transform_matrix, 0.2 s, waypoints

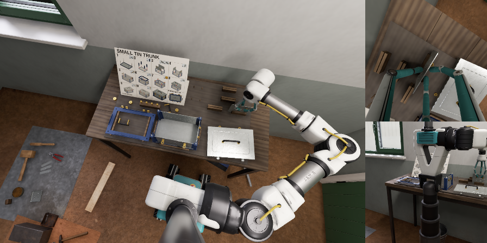R 575 -190 100, 2 0 -100, -100 -10 -2, 21, tips 0 -17 200, 14 9 199, -15 8 200. Base. Camera 44 8 1050, 34 11 -93, 29 -96 0
matrix: 0.097 -0.995 0.020 0.575 -0.995 -0.097 -0.004 -0.190 0.006 -0.020 -1.000 0.100; gripper: 0.021; thumb: 0.000 -0.017 0.200; index: 0.014 0.009 0.199; middle: -0.015 0.008 0.200
base: 0.000 0.000 0.000

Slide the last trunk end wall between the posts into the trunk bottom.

matrix: 0.097 -0.995 0.020 0.575 -0.995 -0.097 -0.004 -0.190 0.005 -0.020 -1.000 0.100; gripper: 0.010; thumb: 0.000 -0.011 0.200; index: 0.010 0.006 0.199; middle: -0.010 0.005 0.200
